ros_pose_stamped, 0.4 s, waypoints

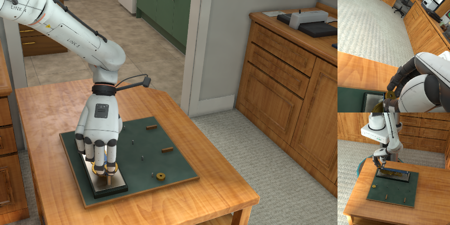R 456 297 107, 0 0 -100, -10 -100 0, 17, tips 24 47 177, 31 87 178, 6 82 178, -14 59 88, -31 58 79. Base. Camera 506 -515 792, 11 84 -53, 99 -9 7
pose: {position: {x: 0.4563, y: 0.2973, z: 0.1070}, orientation: {x: 0.999, y: -0.048, z: -0.001, w: 0.001}}
gripper: {position: 0.0166}
thumb: {thumb_x: 0.0238, thumb_y: 0.0466, thumb_z: 0.1768}
index: {index_x: 0.0306, index_y: 0.0871, index_z: 0.1781}
middle: {middle_x: 0.0063, middle_y: 0.0820, middle_z: 0.1776}
ring: {ring_x: -0.0138, ring_y: 0.0585, ring_z: 0.0884}
little: {little_x: -0.0308, little_y: 0.0581, little_z: 0.0792}
base: {forward: 0.0000, left: 0.0000, turn_left: 0.000}

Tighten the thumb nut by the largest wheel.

pose: {position: {x: 0.4571, y: 0.2977, z: 0.1073}, orientation: {x: 0.999, y: -0.048, z: 0.000, w: 0.001}}
gripper: {position: 0.0192}
thumb: {thumb_x: 0.0307, thumb_y: 0.0437, thumb_z: 0.1765}
index: {index_x: 0.0276, index_y: 0.0925, index_z: 0.1779}
middle: {middle_x: 0.0000, middle_y: 0.0808, middle_z: 0.1782}
ring: {ring_x: -0.0139, ring_y: 0.0586, ring_z: 0.0886}
little: {little_x: -0.0305, little_y: 0.0581, little_z: 0.0792}
base: {forward: 0.0001, left: 0.0000, turn_left: 0.000}
